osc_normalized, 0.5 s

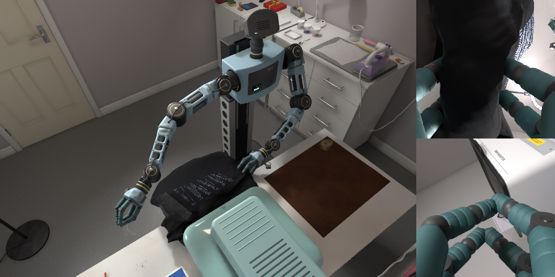R 401 -935 1046, 47 -87 -16, 31 33 -89, 0, tips 16 4 128, 19 12 134, -19 4 132, -19 -5 132. L 353 -311 808, 8 -98 -18, 1 -18 98, 37, tips 18 18 130, 19 -35 131, -19 -35 131, -19 19 131. Camera 995 -824 1991, -59 31 -74, 53 85 -7

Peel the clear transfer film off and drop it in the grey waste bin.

[0.000, 0.006, 0.000, 0.000, 0.000, -0.001, 1.00, 0.000, 0.000, 0.000, 0.000, 0.000, 0.000, 0.000, 0.000, 0.000, 0.000, 0.000, 0.000, -0.003, 0.008, 0.001, 0.000, 0.000, -0.001, 1.00, -0.002, -0.018, 0.006, 0.000, 0.013, 0.000, 0.000, 0.013, -0.001, 0.000, -0.014, 0.009]
